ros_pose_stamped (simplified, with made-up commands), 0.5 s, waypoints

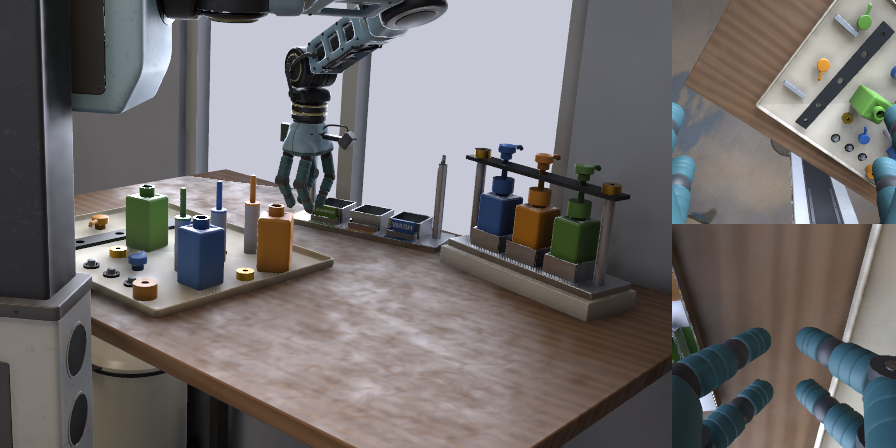R 490 -279 75, 0 0 -100, -87 49 0, 14, tips 19 -15 131, 19 15 132, -19 15 131, -19 -15 131. L 472 149 362, 0 0 -100, 0 -100 0, 112, tips 19 66 131, 19 -66 131, -19 -66 131, -19 66 131. Base. Camera -1039 -453 478, 96 7 -28, 9 -99 6
right_pose: {position: {x: 0.4898, y: -0.2793, z: 0.0745}, orientation: {x: 0.506, y: -0.863, z: 0.001, w: 0.003}}
right_gripper: {position: 0.0137}
right_thumb: {thumb_x: 0.0186, thumb_y: -0.0151, thumb_z: 0.1312}
right_index: {index_x: 0.0186, index_y: 0.0148, index_z: 0.1316}
right_middle: {middle_x: -0.0186, middle_y: 0.0152, middle_z: 0.1313}
right_ring: {ring_x: -0.0186, ring_y: -0.0149, ring_z: 0.1311}
left_pose: {position: {x: 0.4722, y: 0.1490, z: 0.3616}, orientation: {x: 1.000, y: 0.001, z: -0.001, w: 0.002}}
left_gripper: {position: 0.1117}
left_thumb: {thumb_x: 0.0186, thumb_y: 0.0661, thumb_z: 0.1310}
left_index: {index_x: 0.0186, index_y: -0.0661, index_z: 0.1310}
left_middle: {middle_x: -0.0186, middle_y: -0.0661, middle_z: 0.1310}
left_ring: {ring_x: -0.0186, ring_y: 0.0661, ring_z: 0.1310}
base: {forward: 0.0000, left: 0.0000, turn_left: 0.000}

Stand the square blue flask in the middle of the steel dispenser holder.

right_pose: {position: {x: 0.4891, y: -0.2838, z: 0.0732}, orientation: {x: 0.506, y: -0.863, z: -0.002, w: 0.001}}
right_gripper: {position: 0.0138}
right_thumb: {thumb_x: 0.0185, thumb_y: -0.0149, thumb_z: 0.1312}
right_index: {index_x: 0.0186, index_y: 0.0147, index_z: 0.1316}
right_middle: {middle_x: -0.0186, middle_y: 0.0155, middle_z: 0.1313}
right_ring: {ring_x: -0.0186, ring_y: -0.0150, ring_z: 0.1311}
left_pose: {position: {x: 0.4714, y: 0.1430, z: 0.3628}, orientation: {x: 1.000, y: 0.000, z: -0.001, w: -0.001}}
base: {forward: -0.0262, left: -0.0949, turn_left: 0.001}
